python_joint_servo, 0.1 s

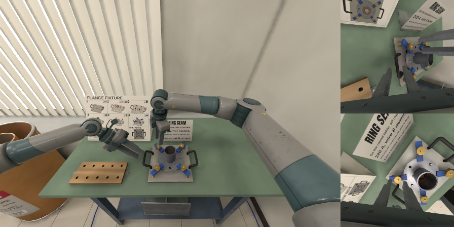R joints 86 11 -85 97 -96 90 -33, 572 64 263, 5 8 -100, -88 -47 -8, 35. L joints 63 60 -72 119 101 -58 49, 506 167 224, 0 -66 -75, 1 -75 66, 35. Torso joints 708. Base. Head 0 35. Camera 144 3 749, 81 0 -58, 0 -100 0
right.servo_j([1.504, 0.195, -1.483, 1.694, -1.674, 1.568, -0.576])
right.gripper.move(0.035)
left.servo_j([1.098, 1.054, -1.255, 2.073, 1.763, -1.011, 0.861])
left.gripper.move(0.035)
torso.move(0.708)
base.move(0.000, 0.000, 0.000)
head.move(0.000, 0.619)

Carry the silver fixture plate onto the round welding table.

right.servo_j([1.513, 0.307, -1.429, 1.828, -1.678, 1.506, -0.744])
left.servo_j([1.099, 1.054, -1.255, 2.073, 1.762, -1.011, 0.862])
